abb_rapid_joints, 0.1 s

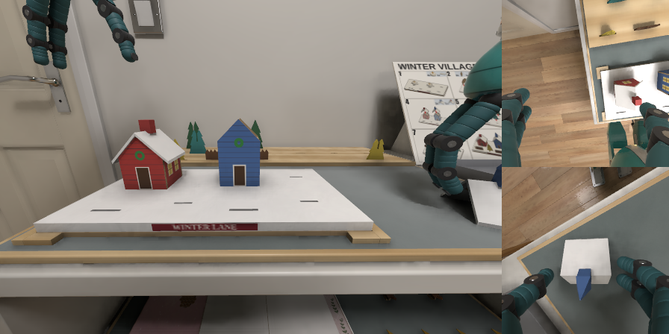R joints 108 80 -70 128 97 -93 -3, 410 -224 52, -3 -10 -100, 24 97 -10, 75, tips 0 -47 146, 12 46 147, -12 46 147. L joints 129 98 -72 114 -65 104 -41, 423 320 211, 0 0 -100, 0 -100 0, 126, tips 0 75 145, 12 -74 147, -12 -74 147. Torso joints 355. Base. Head 11 17. Camera 183 19 122, 94 19 -29, 20 -98 0
T_ROB_R: MoveAbsJ [107.7,79.8,-70.0,127.8,97.3,-92.7,-2.9], vmax, fine, tool0;
T_ROB_R: g_MoveTo 75.4;
T_ROB_R: Set_thumb [0.0,-46.9,145.5];
T_ROB_R: Set_index [11.5,45.6,146.9];
T_ROB_R: Set_middle [-11.5,45.6,146.8];
T_ROB_L: MoveAbsJ [128.7,97.8,-72.2,113.8,-64.9,104.3,-41.5], vmax, fine, tool0;
T_ROB_L: g_MoveTo 126.1;
T_ROB_L: Set_thumb [0.0,75.1,145.4];
T_ROB_L: Set_index [11.5,-74.1,146.5];
T_ROB_L: Set_middle [-11.5,-74.1,146.5];
Set_torso [355.3];
Set_base [0.0,0.0,0.0];
Set_head [11.4,17.1];

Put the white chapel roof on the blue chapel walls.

T_ROB_R: MoveAbsJ [107.0,79.6,-70.2,128.0,96.4,-92.2,-2.8], vmax, fine, tool0;
T_ROB_R: g_MoveTo 75.5;
T_ROB_R: Set_thumb [0.0,-46.7,145.5];
T_ROB_R: Set_index [11.5,46.0,146.9];
T_ROB_R: Set_middle [-11.5,46.0,146.9];
Set_base [0.1,0.0,0.0];
